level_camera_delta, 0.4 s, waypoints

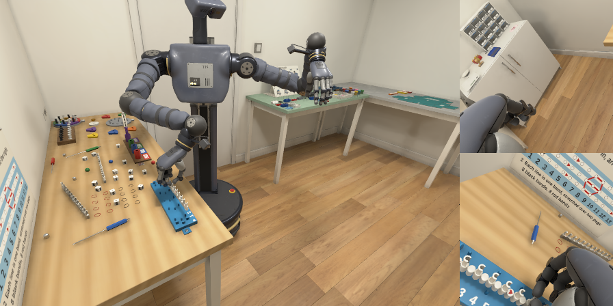R -189 462 630, -1 100 -5, -83 -4 -55, 0, tips 18 36 106, 20 54 108, 6 45 65, -10 41 58, -22 41 52. L 333 210 889, 0 100 0, -5 0 100, 96, tips 15 12 123, 21 -106 124, 4 -106 125, -13 -107 122, -28 -104 102. Base. Camera 530, 1 47 89, 100 -3 0

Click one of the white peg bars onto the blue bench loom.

R504500499500503500500t501503498i500497498m500500500r500499500l501499501 L500500500 B500500500
